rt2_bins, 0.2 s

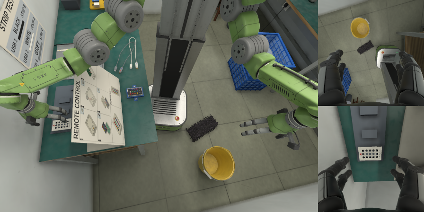R 433 -588 898, 0 0 -100, -23 97 0, 101, tips 18 -59 147, 18 58 147, -18 58 147, -18 -58 147. L 434 342 1015, 0 0 -100, 0 -100 0, 126, tips 18 74 147, 18 -74 147, -18 -74 147, -18 74 147. Base. Camera 614 -119 1584, -40 4 -92, -7 99 8

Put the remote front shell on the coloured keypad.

0 128 128 128 128 128 128 50 128 128 128 128 128 128 128 128 128 128 128 128 128 128 128 128 128 128 0 128 128 128 128 128 128 128 128 128 128 128 128 129 128 128
